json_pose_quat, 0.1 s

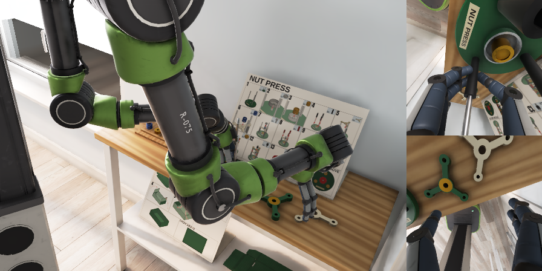R 532 -148 99, 0 0 -100, 11 -99 0, 123, tips 0 -71 146, 12 69 147, -12 69 147. L 496 61 74, 20 -34 -92, 77 63 -7, 7, tips 0 13 145, 12 -11 146, -12 -11 147. Base. Camera -88 -629 770, 47 70 -55, 85 -52 7
{"right": {"position": [0.532, -0.148, 0.099], "rotation": [0.001, -0.998, -0.056, 0.001], "gripper": 0.123, "thumb": [0.000, -0.071, 0.146], "index": [0.012, 0.069, 0.147], "middle": [-0.012, 0.069, 0.147]}, "left": {"position": [0.496, 0.061, 0.074], "rotation": [0.165, 0.413, 0.888, -0.116], "gripper": 0.007, "thumb": [0.000, 0.013, 0.145], "index": [0.012, -0.011, 0.146], "middle": [-0.012, -0.011, 0.147]}, "base": [0.000, 0.000, 0.000]}

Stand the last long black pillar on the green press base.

{"right": {"position": [0.544, -0.150, 0.097], "rotation": [0.001, -1.000, -0.001, 0.001], "gripper": 0.105, "thumb": [0.000, -0.060, 0.145], "index": [0.012, 0.059, 0.147], "middle": [-0.012, 0.059, 0.147]}, "left": {"position": [0.497, 0.061, 0.074], "rotation": [0.167, 0.413, 0.888, -0.117], "gripper": 0.010, "thumb": [0.000, 0.015, 0.145], "index": [0.012, -0.014, 0.146], "middle": [-0.012, -0.013, 0.147]}}
